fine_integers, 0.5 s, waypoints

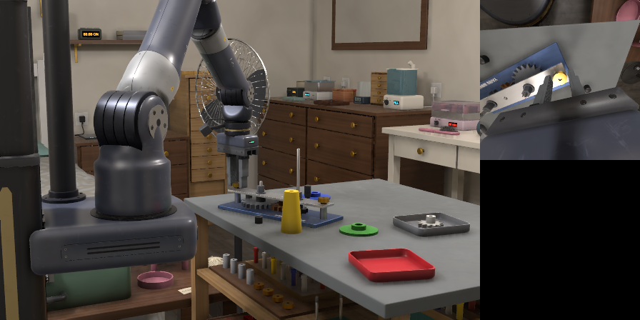R 376 345 64, 0 0 -100, -36 93 0, 33. Base. Camera -139 -1289 389, 30 94 -16, 95 -30 -1
37647,34466,6376,-5801,30821,28,3292,0,0,0

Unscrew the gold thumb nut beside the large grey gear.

37674,34517,6422,11490,29227,102,3292,3,3,1
